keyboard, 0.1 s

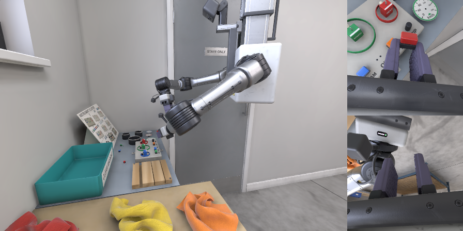R -28 189 951, 23 96 -19, 32 11 94, 29. L -88 337 947, -63 51 58, 68 0 73, 19. Base. Camera 1292, 0 22 98, 100 1 0

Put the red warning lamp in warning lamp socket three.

R> a19 f18 w4 k1 e5 l3 L> x18
